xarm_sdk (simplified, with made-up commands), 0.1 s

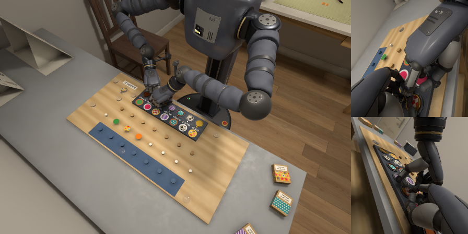R 389 -59 833, 20 28 -94, 56 75 34, 0, tips 33 78 94, 29 110 121, 5 41 64, -10 37 58, -22 37 55. L 417 -1 844, 0 0 -100, -79 61 0, 20, tips 17 -22 106, 17 -72 108, 6 -43 74, -10 -41 65, -21 -39 59. Base. Camera 785 420 1582, -41 -36 -84, -67 74 1
right.set_servo_cartesian([389.5, -59.1, 832.5, 159.9, 0.0, 143.5])
right.set_gripper_position(0)
right.move_thumb(32.6, 77.9, 94.2)
right.move_index(28.7, 110.4, 120.8)
right.move_middle(5.2, 40.5, 64.0)
right.move_ring(-9.6, 37.4, 58.5)
right.move_little(-22.0, 37.2, 54.8)
left.set_servo_cartesian([417.0, -1.1, 844.2, 179.8, 0.1, -127.6])
left.set_gripper_position(181)
left.move_thumb(16.9, -22.1, 106.2)
left.move_index(16.8, -71.6, 107.6)
left.move_middle(6.2, -43.4, 74.1)
left.move_ring(-9.7, -40.6, 65.5)
left.move_little(-21.0, -39.2, 59.3)
base.move(0.0, 0.0, 0.0)

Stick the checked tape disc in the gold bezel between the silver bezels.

right.set_servo_cartesian([389.4, -58.6, 831.0, 159.9, 0.0, 143.5])
right.move_thumb(32.6, 77.8, 94.2)
right.move_middle(5.2, 40.5, 64.6)
right.move_ring(-9.5, 37.5, 59.0)
right.move_little(-21.3, 36.7, 55.4)
left.set_servo_cartesian([416.9, -1.4, 842.4, 179.7, 0.1, -127.6])
left.set_gripper_position(177)
left.move_index(16.5, -71.2, 107.5)
left.move_middle(6.2, -43.5, 73.6)
left.move_little(-21.6, -39.3, 58.8)
